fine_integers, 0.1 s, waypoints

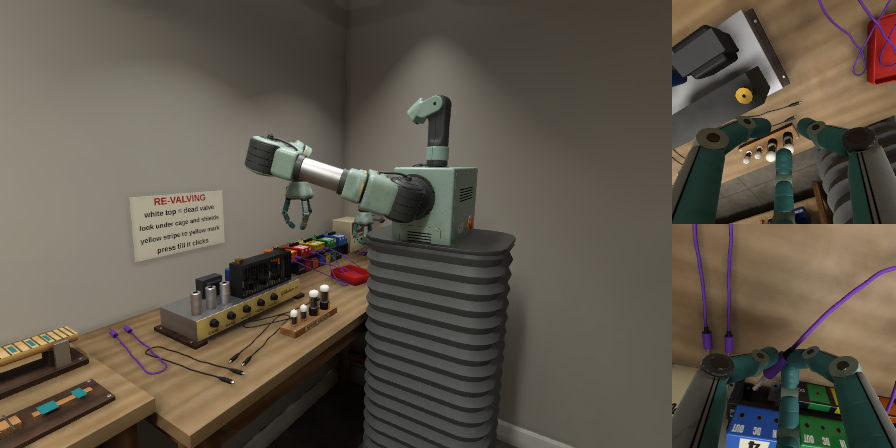R 503 -423 97, 4 -1 -100, 30 95 0, 7, tips 0 -15 145, 9 7 144, -1 8 142. L 454 122 265, 0 0 -100, 4 -100 0, 31, tips 0 24 147, 20 -12 146, -20 -12 146. Base. Camera -315 1071 482, 54 -82 -17, -84 -55 1
50335,-42317,9669,4677,30674,-82,677,0,-1453,14501,914,693,14383,-134,805,14159,45366,12180,26507,-31385,-567,56,3097,0,2376,14682,2020,-1171,14646,-2019,-1170,14646,0,0,0

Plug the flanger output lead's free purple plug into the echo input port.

50816,-41634,11090,1310,31008,0,1805,0,1015,13032,-1722,-992,12231,1783,-1070,12224,45317,12163,26482,-31377,-435,58,3075,0,2391,14698,2053,-1185,14658,-2052,-1184,14658,1,-3,-1
